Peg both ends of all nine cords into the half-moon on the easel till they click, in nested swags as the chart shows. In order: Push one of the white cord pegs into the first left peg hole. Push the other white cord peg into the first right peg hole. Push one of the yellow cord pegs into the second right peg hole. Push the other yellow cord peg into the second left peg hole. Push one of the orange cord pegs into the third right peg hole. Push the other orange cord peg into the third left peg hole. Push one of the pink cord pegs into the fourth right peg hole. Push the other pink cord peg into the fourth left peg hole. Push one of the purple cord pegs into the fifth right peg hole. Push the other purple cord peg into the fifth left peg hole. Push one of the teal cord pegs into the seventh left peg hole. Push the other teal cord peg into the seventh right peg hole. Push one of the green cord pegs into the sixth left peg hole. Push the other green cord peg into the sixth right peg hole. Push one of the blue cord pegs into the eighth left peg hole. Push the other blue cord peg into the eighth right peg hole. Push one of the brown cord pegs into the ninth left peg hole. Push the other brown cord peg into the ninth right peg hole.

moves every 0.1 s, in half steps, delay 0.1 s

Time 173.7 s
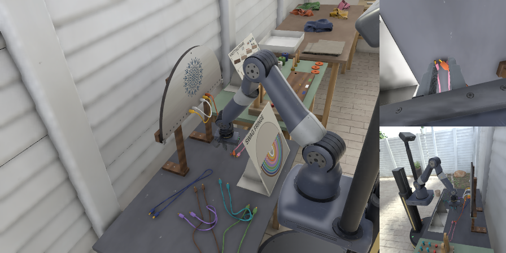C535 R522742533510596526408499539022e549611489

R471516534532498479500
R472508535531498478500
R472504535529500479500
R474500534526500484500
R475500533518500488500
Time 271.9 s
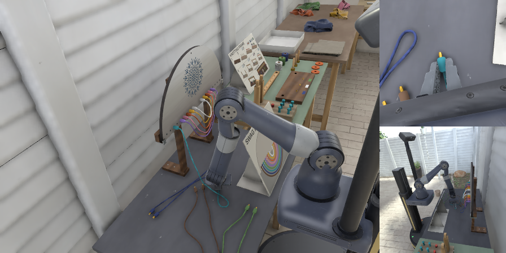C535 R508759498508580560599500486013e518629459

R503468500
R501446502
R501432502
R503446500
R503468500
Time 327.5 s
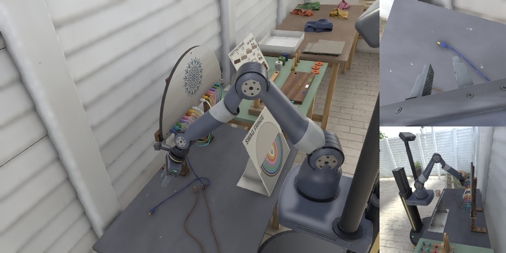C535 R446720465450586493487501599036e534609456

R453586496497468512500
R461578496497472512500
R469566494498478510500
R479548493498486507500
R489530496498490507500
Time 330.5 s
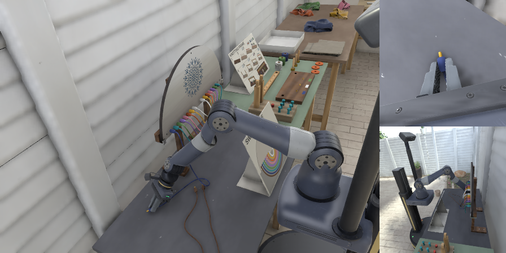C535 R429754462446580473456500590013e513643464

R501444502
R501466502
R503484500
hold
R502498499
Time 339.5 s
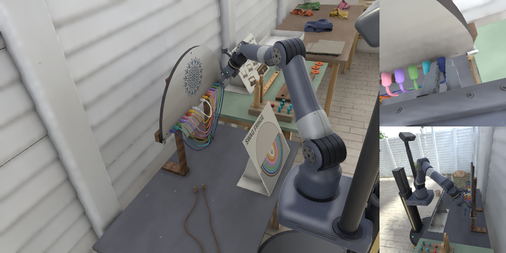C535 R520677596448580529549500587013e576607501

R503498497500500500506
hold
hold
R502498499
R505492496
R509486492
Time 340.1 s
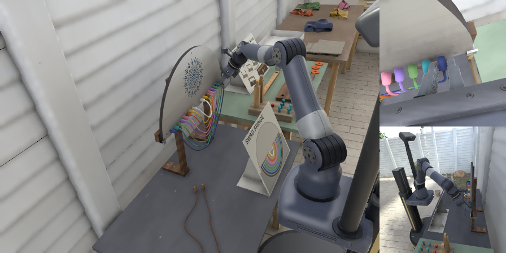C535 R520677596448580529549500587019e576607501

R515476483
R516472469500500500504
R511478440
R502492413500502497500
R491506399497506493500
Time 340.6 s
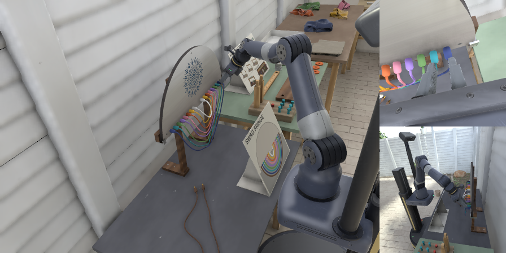C535 R523672589448580530549500587023e579600494

R484520397491512489500
R480530401490514488500
R476536406490514488500
R473542409490516488500
R470546411490516488500
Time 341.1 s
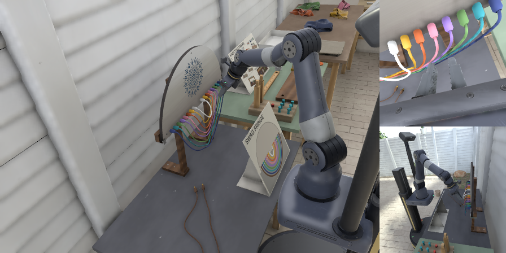C535 R518678562459586529558501581023e578591477

R468548413491516489500
R468550418491518492500
R466552419491520492500
R465554418492520493500
R465554418495518497500
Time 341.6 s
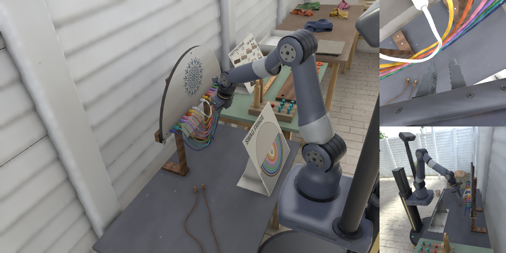C535 R509692539472592527571501570023e572591470

R465552418497518497500
R465552421499520498500
R463554422498520501500
R464556424501520502500
R466556425501520502500
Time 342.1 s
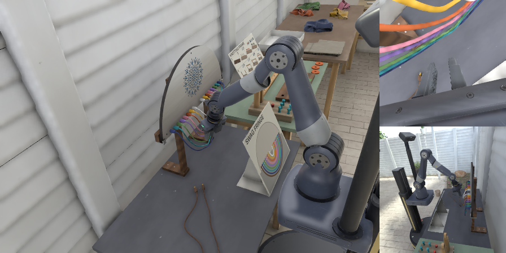C535 R498707516480593529583500556023e561593466

R466558425503520503500
R465560428507518505500
R465562431508518504500
R466566432508518504500
R467568437509518505500
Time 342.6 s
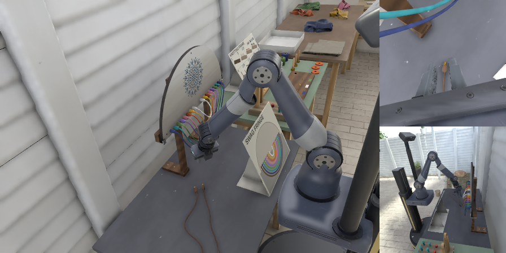C535 R487724496484591537591499541023e544601459

R471570444509516505500
R475570459508514504500
R483564475505512503500
R491548492504508502500
R497532503
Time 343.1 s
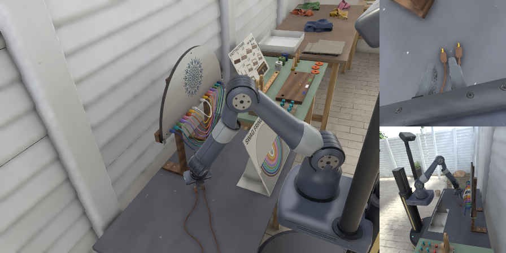C535 R479743483487588547596499527023e526617451

R501516504501502502500
hold
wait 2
R501498502
R501500502
R501510507500502500500
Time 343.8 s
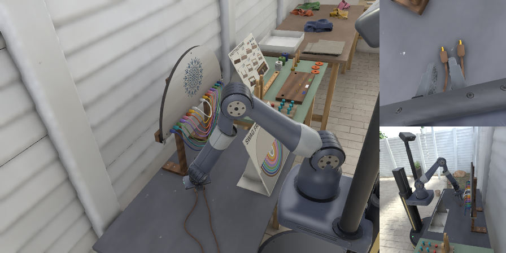C535 R479748483488587548597500525023e522621450

R500522513500506500500
R498532517501508502500
R498538517501508502500
R500534513500506500500
R499526508
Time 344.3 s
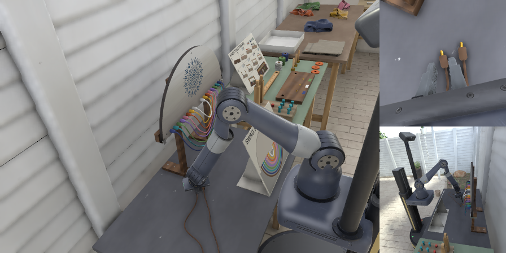C535 R478755486490586549598500520023e519627452

R501516504
R503506503
R501500502
hold
R500500500500500500477
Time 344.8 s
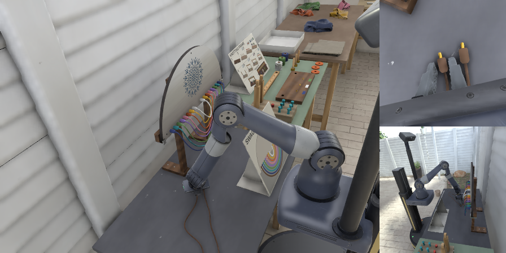C535 R478759488491587549598499519023e517630453

hold
R503498500
hold
R503496500
R501484502
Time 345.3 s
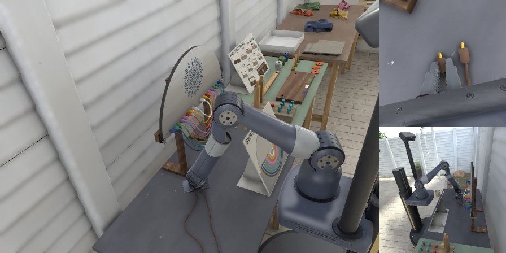C535 R478759488491587549598499519013e517631453

R501466502
R503446500
R503432500
R503444500
R503466500
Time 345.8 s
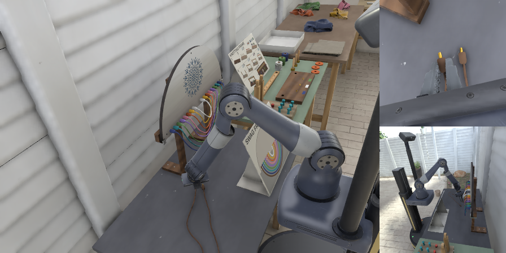C535 R478747488491587549598500519013e522622453

R503486500
hold
hold
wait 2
R500500503
hold
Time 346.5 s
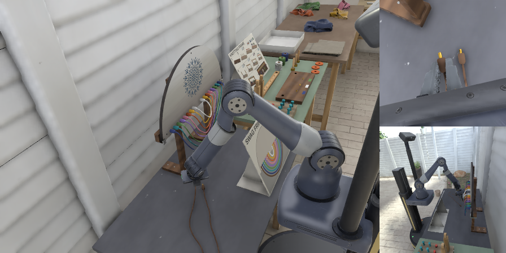C535 R478744488491587549598499519013e524619452

hold
hold
R500478500498494501500
R499454498498488501500
R497432497497482500500
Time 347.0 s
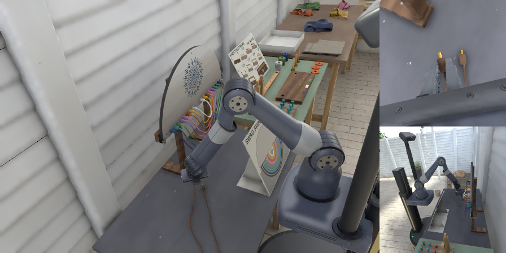C535 R477741488489587548598500522013e525618453

R495414497496476498500
R493402495496470498500
R493396495496466498500
R492396493497462500500
R492398493497462500500
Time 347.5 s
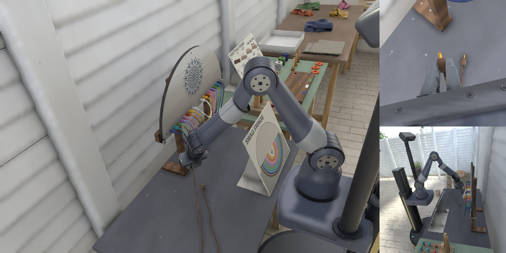C535 R475716487478588541588500547013e541602452

R492398493500462500500
R492396496500462500500
R492396496501464502500
R489398496501464502500
R477412503501468502500
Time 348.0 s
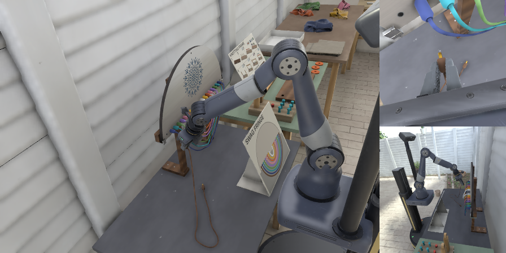C535 R472688485464588531566501575013e561590451

R463436512503474503500
R461470516503482503500
R471496515501488502500
R482504512
R488504507501496502500
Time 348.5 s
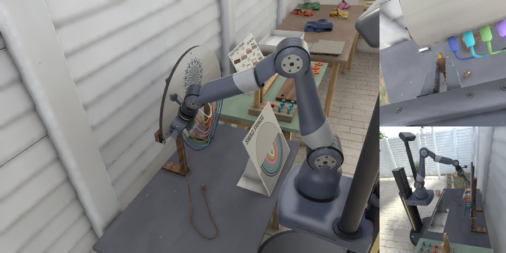C535 R464677488457587524551501586013e563589452

hold
R501500502
hold
hold
hold
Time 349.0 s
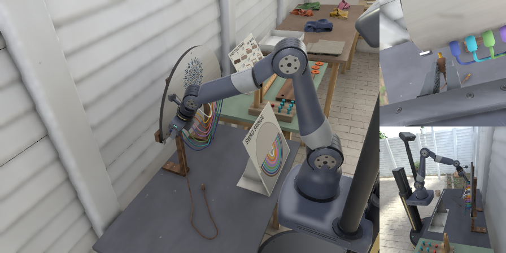C535 R463677488457587524550500587013e562590453

hold
hold
hold
R497498503
R494498505
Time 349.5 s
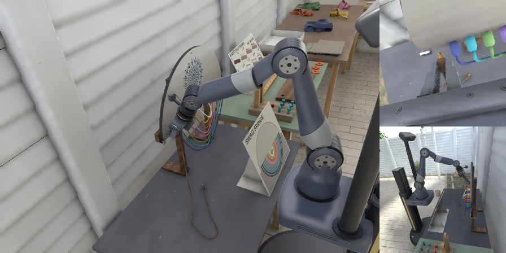C535 R463677488457587524550500587013e562590453

R494500505
R493498503
R493498503
R495498504
R498498504
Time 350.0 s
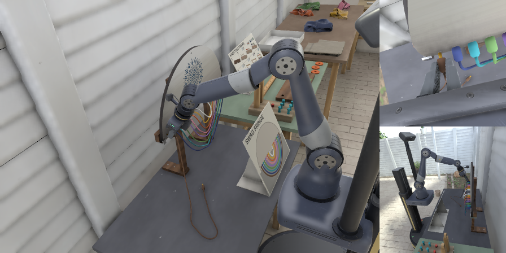C535 R460677489457587524550500587013e560591453

R498498504
R494498505
R491498505
R489498506
R489498506
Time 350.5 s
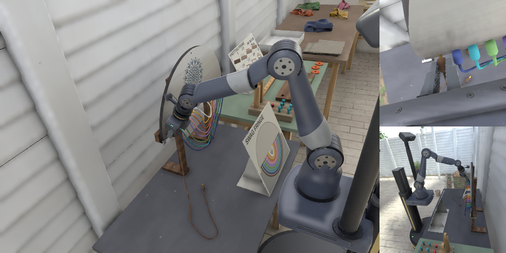C535 R460677490457587524550500587013e559592454

R488498507
R485498510
R482498509
R480498511
hold
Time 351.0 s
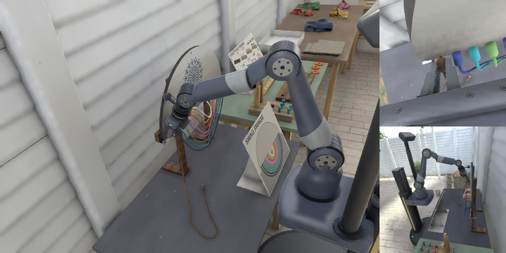C535 R459677491459588524550500587013e557592454

R488498507
R493498503
R498498501
R502498499
R504498499
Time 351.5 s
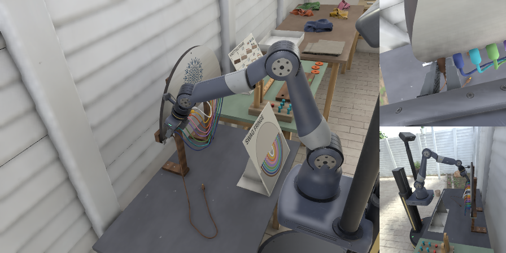C535 R458678491457587524550500587013e557592454

hold
R504498499
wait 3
R502498499500500500510
R502498499500500500506
hold
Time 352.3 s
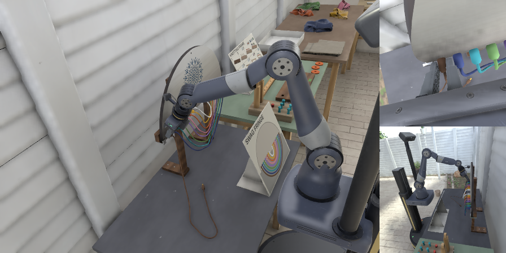C535 R458678491456587525550500587019e558592454

R503498500
hold
R507492499499502498500
R513486497499504498500
R524480488500508500500
R537482483499512498504
